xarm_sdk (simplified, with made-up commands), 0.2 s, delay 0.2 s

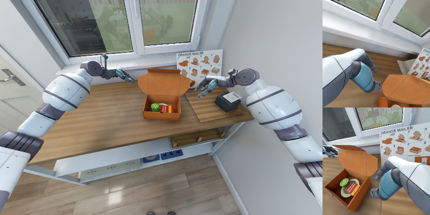R 707 -240 170, -16 65 -75, 99 15 -8, 19, tips 21 30 153, 23 85 155, 8 54 93. L 836 213 178, -1 -82 -57, -93 -20 31, 18, tips 21 -31 153, 23 -85 155, 8 -54 93. Base. Head 0 48. Camera 172 0 620, 67 0 -74, 0 -100 0
right.set_servo_cartesian([707.0, -239.8, 170.2, -174.2, -41.4, 94.9])
right.set_gripper_position(137)
right.move_thumb(21.4, 30.3, 153.4)
right.move_index(22.8, 85.5, 154.7)
right.move_middle(8.5, 54.2, 93.0)
left.set_servo_cartesian([836.5, 212.9, 177.6, 151.8, -49.6, -55.5])
left.set_gripper_position(132)
left.move_thumb(21.2, -30.7, 153.3)
left.move_index(22.8, -85.0, 154.6)
left.move_middle(8.4, -54.2, 92.9)
base.move(0.0, 0.0, 0.0)
head.move(0.0, 48.1)

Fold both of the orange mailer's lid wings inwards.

right.set_servo_cartesian([743.0, -253.8, 174.9, -164.9, -48.1, 72.5])
right.set_gripper_position(135)
right.move_thumb(21.2, 30.5, 153.4)
right.move_index(22.4, 85.3, 153.9)
right.move_middle(8.4, 54.5, 93.4)
left.set_servo_cartesian([836.6, 213.0, 177.4, 151.8, -49.6, -55.5])
left.set_gripper_position(131)
left.move_thumb(21.3, -30.4, 153.4)
left.move_index(22.2, -84.8, 154.6)
left.move_middle(8.8, -54.3, 92.8)
base.move(0.0, 0.1, 0.0)
